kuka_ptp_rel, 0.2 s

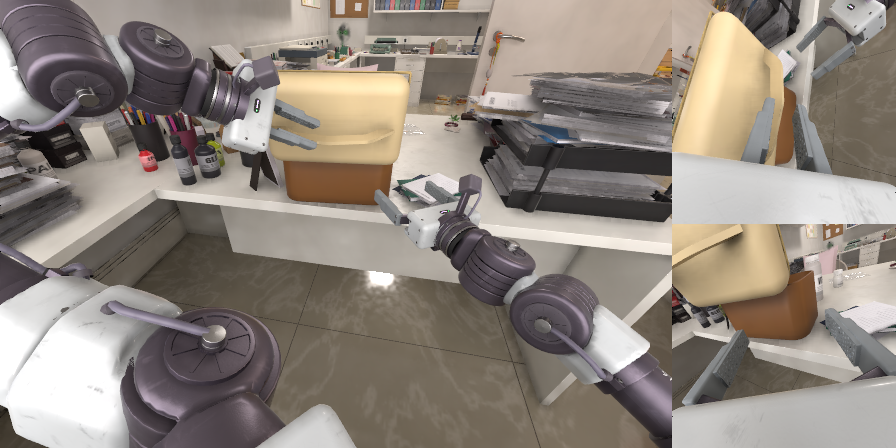R joints 75 -10 -79 84 -7 -18 -107, 484 398 102, 25 97 0, 97 -25 0, 104. L joints 70 135 -33 129 -43 25 -125, 329 475 221, 88 -7 -47, -46 -40 -79, 25. Torso joints 394. Camera 101 76 372, 45 67 -58, 83 -56 0

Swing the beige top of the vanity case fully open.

R: PTP_REL {A1 -0.06, A2 0.01, A3 -0.05, A4 -0.02, A5 0.06, A6 0.04, A7 -0.06}
L: PTP_REL {A1 0.42, A2 -1.08, A3 5.90, A4 0.40, A5 -5.64, A6 4.50, A7 4.33}
L: GRIP(64.6)
